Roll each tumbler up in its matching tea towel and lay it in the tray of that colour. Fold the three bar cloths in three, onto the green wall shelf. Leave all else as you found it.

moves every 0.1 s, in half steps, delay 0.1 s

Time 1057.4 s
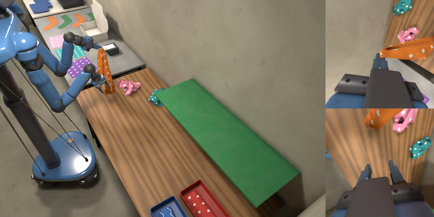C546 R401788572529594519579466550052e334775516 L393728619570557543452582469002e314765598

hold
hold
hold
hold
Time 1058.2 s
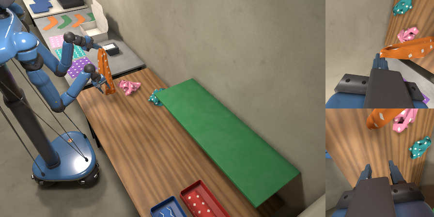C546 R401788572529594519579466550052e334775516 L393728619570557543452582469002e314765598

hold
hold
R497500501507502504500 L500496500501506498500
R493500503515504507500 L500494500501510498500
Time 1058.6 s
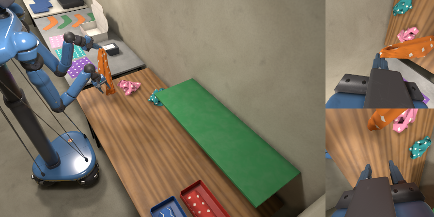C546 R401788572529594519579466550052e334775516 L393728619570557543452582469002e314765598

R489500503520504510500 L498494499501514498500
R488500504525506513500 L498492496502518497500
R488502504528508515500 L497490498500520496500
R488500504529506514500 L498492499500520496500
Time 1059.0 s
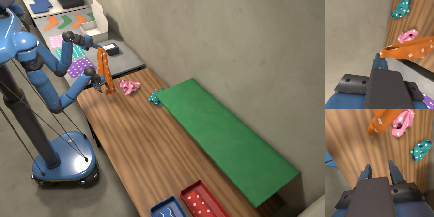C546 R399788573522592531584465542052e331776514 L393727619575556536450583475002e313765600

R486500503529506514500 L498492499502520497500
R488500504528506515500 L497492498500520496500
R488500504528508515500 L497492498500520496500
R488498504528508515500 L498490499500520496500
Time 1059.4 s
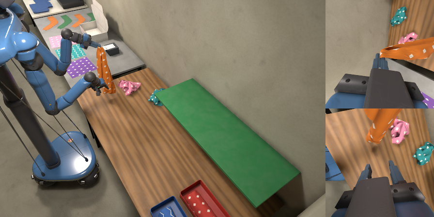C546 R397789574514585550590467530052e326776510 L392725618581553525450585483002e311766603

R488500504528506515500 L499490497500520496500
R491498504529506514503 L498492496502520497500
R489498503529506514500 L497492498502520497500
R489498503526506514500 L497492498500520496500
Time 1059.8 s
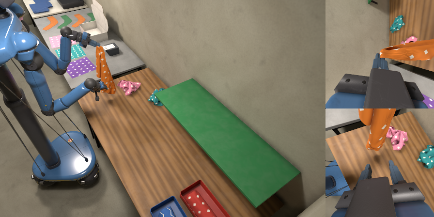C546 R394788575509574567594472518052e320776508 L392723618585551512450586491002e310767607

R489498503526508514500 L497492498499520497500
R489496503528508515500 L497492498499520497500
R489498503528506515500 L497492498500520496500
R489498503529506514500 L497492498500520496500
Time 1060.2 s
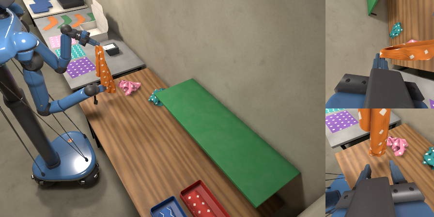C546 R392788575505559581598480508055e315775508 L391721617588548499452588499002e310767611

R490496501529506514500 L495490497502520497500
R490496501526506514500 L495490497502520497500
R490496501526506514500 L497492498500520496500
R493496500526508514500 L497492498500520496500
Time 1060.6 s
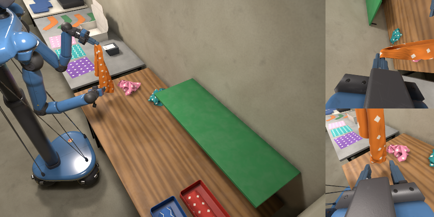C546 R390787576504540591600490500055e310774508 L390720617588546486455589507002e309766615

R493498500521506511500 L496492500500516496500
R494498501515504507500 L496494500499510497500
R497498501510502504500
hold
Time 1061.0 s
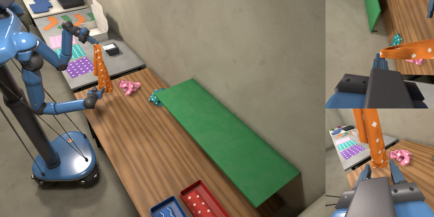C546 R388787576505525597600499495055e306773508 L389718617587543476458590512002e309766618

hold
hold
hold
B500498500
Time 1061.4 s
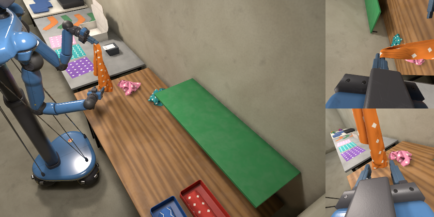C546 R388787576505524597600500495055e306773508 L389718616587543475458590512002e309766619

B500493500
B500488500
B500482500
B501477500
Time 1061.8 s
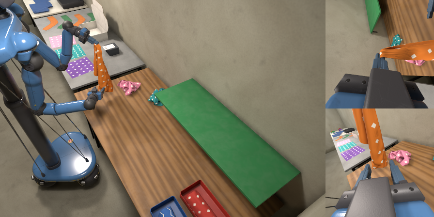C546 R389787574505524597600500495055e307773506 L390718615587543475458590511002e310766616

B501472500
B500468500
B500464500
B501461500
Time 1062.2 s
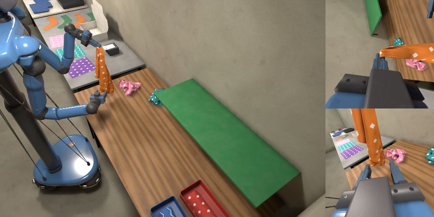C546 R396787564505524597600500495055e314773496 L397718604587543475458590512002e317766606

B501457500
B501453500
B501450500
B501447500
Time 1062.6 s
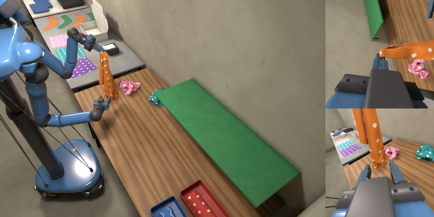C546 R406787548505524597600500495055e324773480 L407718589587543475458590512002e327766590

B500445500
B500443500
B501441500
B501440500
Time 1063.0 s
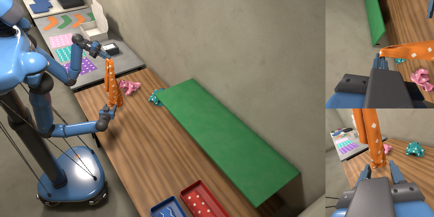C546 R419787527505524597600500495055e337773460 L421718568587543475458590512002e340766570

L503500499 B501439500
B501439499
B501438499
B501439500
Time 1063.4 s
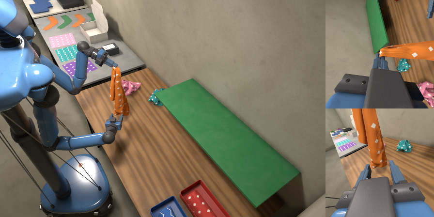C546 R434787504505524597600500494055e352773437 L435718545587543475458590512002e355766547

B501440500
B501442500
B501443500
B501445500
